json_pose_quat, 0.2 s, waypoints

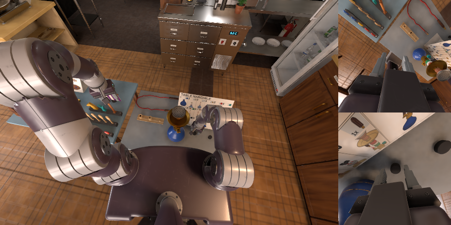R 408 -204 39, -1 1 -100, -51 -86 0, 50. L 376 314 533, 14 4 -99, 37 -93 1, 46. Base. Camera 9 3 1071, 49 2 -87, 4 -100 0
{"right": {"position": [0.408, -0.204, 0.039], "rotation": [0.002, -0.965, 0.263, 0.005], "gripper": 0.050}, "left": {"position": [0.376, 0.314, 0.533], "rotation": [0.009, -0.980, -0.188, -0.071], "gripper": 0.046}, "base": [0.000, 0.000, 0.000]}

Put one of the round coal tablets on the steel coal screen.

{"right": {"position": [0.407, -0.205, 0.022], "rotation": [-0.001, -0.965, 0.263, 0.000], "gripper": 0.010}, "left": {"position": [0.376, 0.315, 0.533]}}
